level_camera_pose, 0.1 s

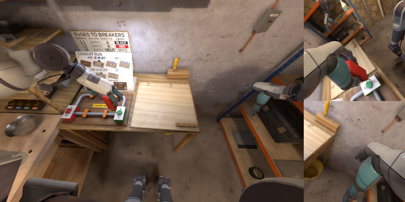R 527 458 323, 0 100 0, 9 0 100, 119, tips 21 -14 152, 30 130 154, 6 130 155. L -212 413 299, 0 100 10, -99 -1 14, 36, tips 19 -30 153, 34 -84 154, 9 -89 154. Base. Head 6 54. Camera 1519, 0 81 58, 100 0 0
R632614331500600500509500600119t500500500i500500500m500500500 L447603325500600510401499514036t500500500i500500500m500500500 B500500500 E500500

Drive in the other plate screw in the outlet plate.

R632615331 L447600326501599511401499516021t504462487i497521493m499519494 E501500
